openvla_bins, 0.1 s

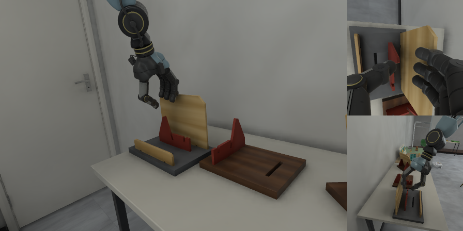R -47 -61 734, 22 74 63, 69 -58 44, 32, tips 0 -29 176, 30 26 178, 0 26 178, -30 26 178. Camera 1104, -10 -96 -26

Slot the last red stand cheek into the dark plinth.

128 136 130 128 129 128 54 128 128 128 128 128 128 128 128 128 128 128 128
